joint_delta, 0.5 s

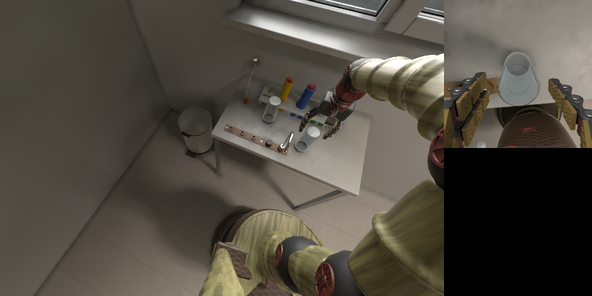R joints 3 -4 30 101 0 53 8, 505 -24 873, -1 0 -100, -18 -98 1, 82. Torso joints 35. Base. Camera 33 210 1504, 41 13 -90, 31 -95 0

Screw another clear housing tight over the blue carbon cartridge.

R501510519508501459498500 B500500500
